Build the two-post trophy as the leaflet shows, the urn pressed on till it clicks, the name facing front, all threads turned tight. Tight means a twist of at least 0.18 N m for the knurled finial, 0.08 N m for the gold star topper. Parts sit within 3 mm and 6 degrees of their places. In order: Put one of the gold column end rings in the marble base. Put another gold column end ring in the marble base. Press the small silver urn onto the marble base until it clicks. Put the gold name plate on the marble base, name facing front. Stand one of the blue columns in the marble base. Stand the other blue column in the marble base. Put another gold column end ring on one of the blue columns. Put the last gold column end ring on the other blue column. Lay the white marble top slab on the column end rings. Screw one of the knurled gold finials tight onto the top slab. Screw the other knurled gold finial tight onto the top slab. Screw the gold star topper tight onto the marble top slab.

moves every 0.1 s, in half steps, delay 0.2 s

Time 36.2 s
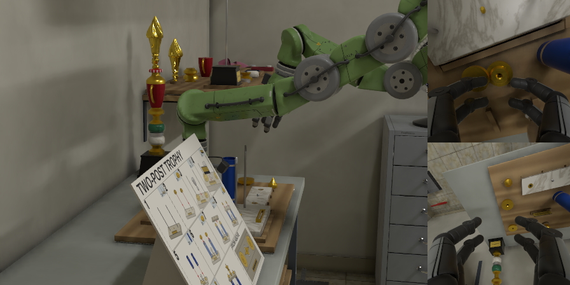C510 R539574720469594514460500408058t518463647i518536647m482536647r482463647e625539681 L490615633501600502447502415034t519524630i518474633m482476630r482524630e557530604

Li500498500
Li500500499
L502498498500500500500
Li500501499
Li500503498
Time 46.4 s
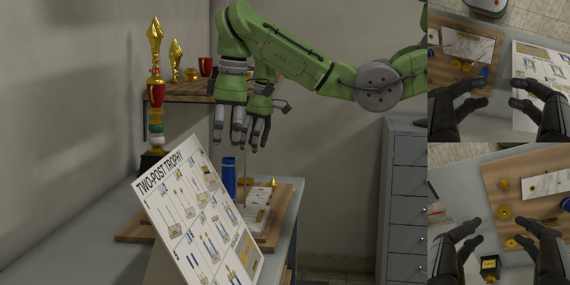C510 R527594718488599504464500407058t518463647i518536647m482536647r482463647e606537688 L506563587488599500503500400033t519525631i518475631m482476630r482524630e583533582

R472544496496496486500e440484517 L495460404496484516500e502494474
R480532498496496490500 L494458404496484516500e500496472
R492516498 L495458404496486514500
L495458406496486514500
L495460410496486514500
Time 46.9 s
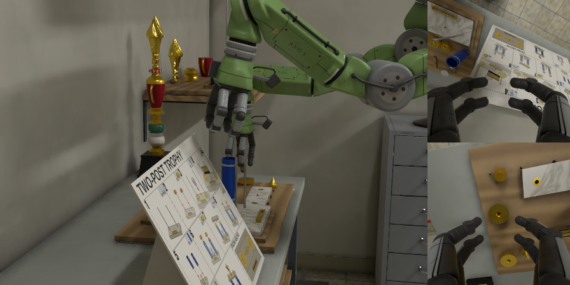C510 R520605718500600500467500406058t518463647i518536647m482536647r482463647e593535692 L503552561474596496517500402033t519525631i518475631m482476630r482524630e585531574

R502498500 L495464414496486514500
L495468424496486514500
L495472436496488512500
L497478452496492508500
L497482464496494506500
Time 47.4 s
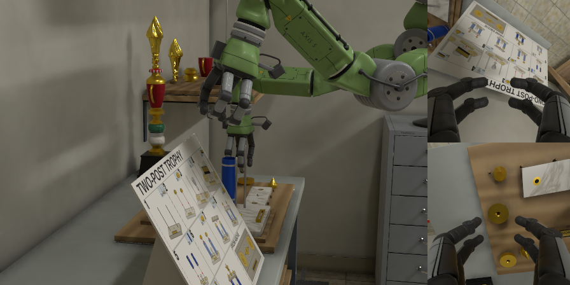C510 R520605718500600500467500406058t518463647i518536647m482536647r482463647e593535692 L500543539463592490529501404033t519525631i518475631m482476630r482524630e582530567

L502490480
hold
hold
L502498502
hold
